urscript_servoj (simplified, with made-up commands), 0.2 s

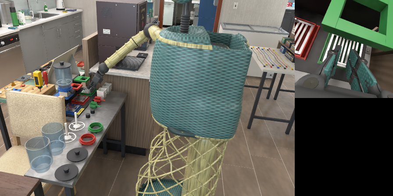R joints 101 72 40 93 -124 -26 53, 742 -645 63, 53 -8 -84, -9 -100 4, 23. Torso joints 728. Base. Camera 126 1157 952, 6 -88 -46, -99 -10 4
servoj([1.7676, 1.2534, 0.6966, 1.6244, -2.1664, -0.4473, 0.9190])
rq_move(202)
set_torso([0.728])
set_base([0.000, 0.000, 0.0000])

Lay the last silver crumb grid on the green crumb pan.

servoj([1.7556, 1.2400, 0.6981, 1.5890, -2.0152, -0.4292, 0.7984])
rq_move(254)
set_torso([0.731])
set_base([0.000, 0.000, -0.0002])
